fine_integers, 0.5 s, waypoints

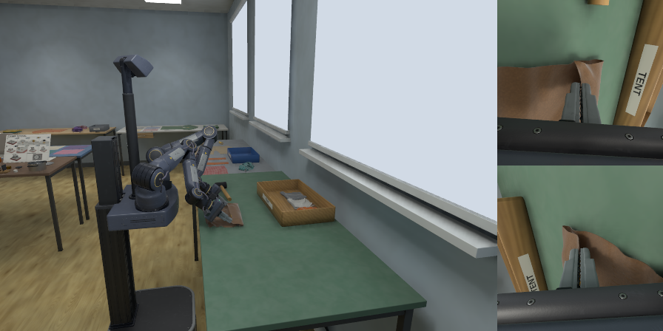R 435 -167 31, 77 0 -63, -63 -1 -77, 2. L 442 72 31, 77 1 -64, 64 0 77, 2. Base. Camera 260 -1587 688, 19 95 -25, 98 -19 0
43547,-16678,3146,-17027,16872,-7998,160,44197,7240,3144,16976,17105,8005,154,0,0,0

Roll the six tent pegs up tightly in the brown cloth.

43444,-16731,2521,-17395,17217,-7595,39,44180,7356,2522,17336,17460,7599,0,3,3,1
